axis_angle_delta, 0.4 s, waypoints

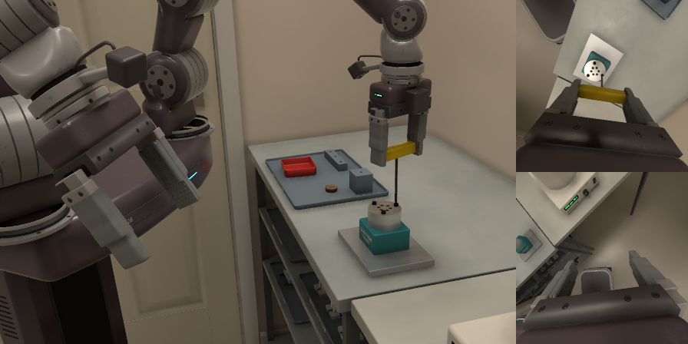R 322 -245 280, 47 11 -87, 8 -99 -8, 94. L 461 238 188, -1 -1 -100, 56 83 -1, 75. Base. Camera 601 -594 503, -41 83 -38, 91 41 -7

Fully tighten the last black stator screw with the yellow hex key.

right rotation: -0.64 -0.77 0.02 0.1
left position: 0.0 0.0 -0.6; rotation: 0.00 0.05 1.00 1.0; gripper: 6.5
base: 0.0 0.0 0.0
